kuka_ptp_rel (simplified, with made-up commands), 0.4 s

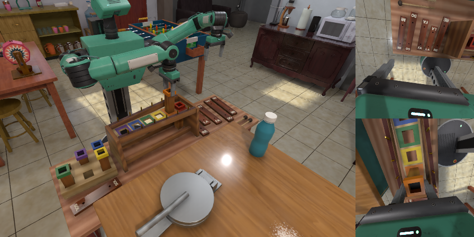R joints 104 4 -85 87 -76 96 -10, 511 113 302, -1 0 -100, -100 -9 1, 48. L joints 6 108 16 112 115 -103 26, 410 490 380, 0 0 -100, 0 -100 0, 110. Torso joints 552. Base. Camera 1243 -332 800, -65 44 -62, 55 83 2

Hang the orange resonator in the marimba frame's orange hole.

R: PTP_REL {A1 -5.35, A2 0.51, A3 -4.26, A4 2.88, A5 -5.19, A6 -5.03, A7 1.23}
R: GRIP(39.9)
